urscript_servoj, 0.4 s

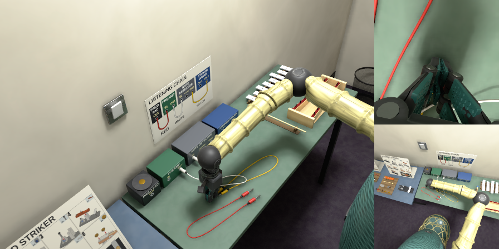R joints 91 20 79 103 -92 -79 0, 662 99 19, 1 -1 -100, 99 -12 1, 2. Torso joints 573. Camera 143 692 1133, 53 -52 -67, -75 -66 -9
servoj([1.5876, 0.3448, 1.3750, 1.8043, -1.6102, -1.3868, 0.0083])
rq_move(250)
set_torso([0.573])

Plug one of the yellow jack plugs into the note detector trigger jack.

servoj([1.5916, 0.3111, 1.3728, 1.7692, -1.5999, -1.3839, 0.0054])
rq_move(255)
